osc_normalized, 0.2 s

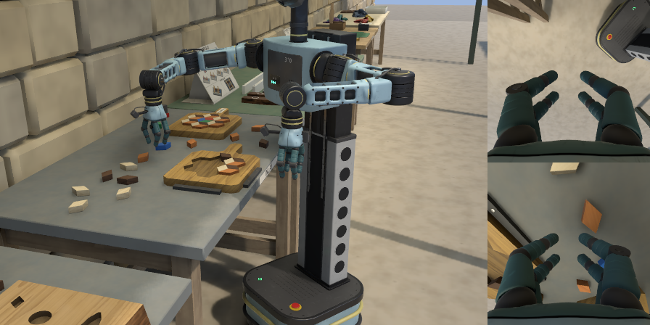R 541 -198 81, -1 0 -100, 15 -99 0, 28, tips 18 -22 131, 19 22 131, -19 22 131, -19 -22 131. L 394 389 115, 0 0 -100, -81 -59 0, 31, tips 18 24 131, 19 -24 131, -19 -24 131, -19 24 131. Base. Camera 1291 1486 672, -52 -78 -35, -83 56 -1

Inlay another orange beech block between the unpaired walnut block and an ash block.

[0.128, -0.130, -0.119, 0.000, 0.001, 0.319, 0.50, 0.000, 0.000, 0.000, 0.000, 0.000, 0.000, 0.000, 0.000, 0.000, 0.000, 0.000, 0.000, 0.000, 0.000, 0.000, 0.000, 0.000, 0.000, 0.44, 0.000, 0.000, 0.000, 0.000, 0.000, 0.000, 0.000, 0.000, 0.000, 0.000, 0.000, 0.000, 0.000, 0.000, 0.000]
